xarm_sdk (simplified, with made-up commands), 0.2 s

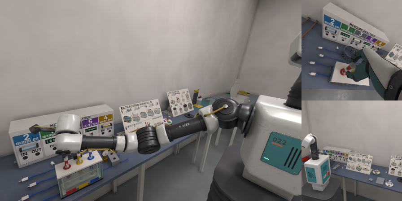R 426 -718 226, 14 -8 -99, -43 -90 1, 30, tips 15 24 125, 24 69 126, 7 69 125, -10 40 65, -21 40 58. Base. Camera 586 -98 685, -73 -60 -33, -65 76 7
arm.set_servo_cartesian([426.4, -717.6, 226.2, 179.2, -9.2, -25.5])
arm.set_gripper_position(265)
arm.move_thumb(14.6, 24.3, 124.7)
arm.move_index(23.5, 69.3, 125.7)
arm.move_middle(6.6, 69.3, 125.4)
arm.move_ring(-10.0, 40.0, 64.9)
arm.move_little(-21.3, 39.8, 58.4)
base.move(0.0, 0.0, 0.0)

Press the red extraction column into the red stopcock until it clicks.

arm.set_servo_cartesian([426.9, -717.4, 228.0, 179.2, -9.2, -25.5])
arm.set_gripper_position(269)
arm.move_thumb(14.8, 23.8, 124.6)
arm.move_index(23.5, 69.2, 125.7)
arm.move_ring(-10.1, 40.1, 65.6)
arm.move_little(-21.3, 38.8, 59.3)
base.move(0.0, 0.1, 0.0)
